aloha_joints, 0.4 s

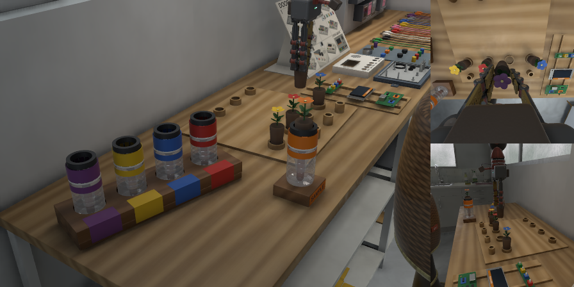R joints 0 14 30 96 0 38 -21, 575 -2 199, 1 0 -100, 35 -94 1, 38. Torso joints 295. Base. Camera -303 927 614, 72 -51 -47, -59 -81 -3
[0.004, 0.251, 0.532, 1.674, -0.002, 0.670, -0.358, 0.29, 0.295, 0.000, 0.000, 0.000]

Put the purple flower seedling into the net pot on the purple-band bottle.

[-0.170, 0.218, 0.503, 1.674, 0.003, 0.740, -0.144, 0.27, 0.295, 0.000, 0.000, 0.000]
